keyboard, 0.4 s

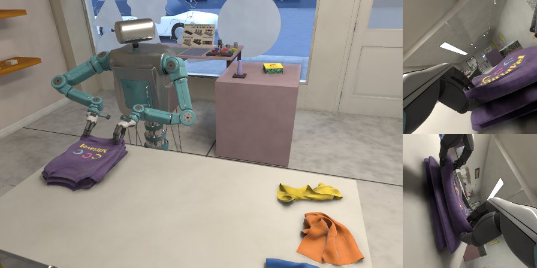R -657 744 1387, -33 75 -57, 33 -48 -82, 23, tips 15 28 124, 21 66 125, 4 66 125. L -467 743 1311, -29 75 -59, 12 64 76, 24, tips 16 -27 124, 21 -66 126, 4 -67 125. Base. Camera 1618, -2 48 88, 100 4 0

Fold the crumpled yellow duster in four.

R> d4 r1 w14 z8 thumb 0 -4 0 index 0 4 0 middle 0 3 0 L> d5 r1 w14 z6 thumb 0 3 0 index 0 -3 0 middle 0 -2 0
